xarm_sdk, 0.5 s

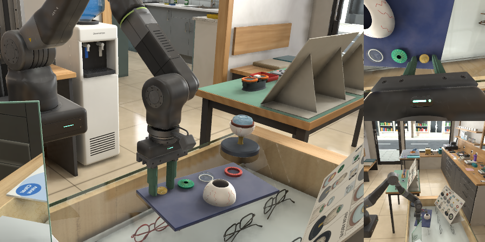R 620 66 823, 0 0 -100, 0 -100 0, 40. Camera 1195 -416 1264, -69 64 -35, 67 74 4
arm.set_servo_cartesian([620.3, 66.5, 823.0, -179.9, 0.2, 0.0])
arm.set_gripper_position(312)

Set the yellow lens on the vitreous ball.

arm.set_servo_cartesian([620.6, 66.7, 823.3, -180.0, 0.0, 0.0])
arm.set_gripper_position(147)
